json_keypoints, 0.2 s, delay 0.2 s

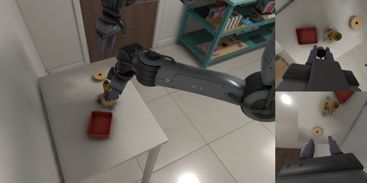R 392 -103 209, 22 3 -97, 68 71 18, 47. L 363 92 145, 26 -12 -96, -42 -91 0, 28. Base. Camera 365 566 726, -12 -63 -77, -99 12 6
{"right": {"points": [364.9, -107.2, 326.1, 368.8, -126.9, 203.1, 414.8, -79.2, 215.4]}, "left": {"points": [331.9, 106.2, 259.9, 353.3, 69.8, 145.0, 373.4, 113.6, 145.0]}, "base": [0.0, 0.0, 0.000]}

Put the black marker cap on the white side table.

{"right": {"points": [383.0, -31.2, 319.8, 362.6, -42.1, 197.3, 426.7, -22.2, 203.4]}, "left": {"points": [303.0, 159.8, 194.0, 332.8, 139.5, 79.1, 339.1, 158.6, 79.2]}}
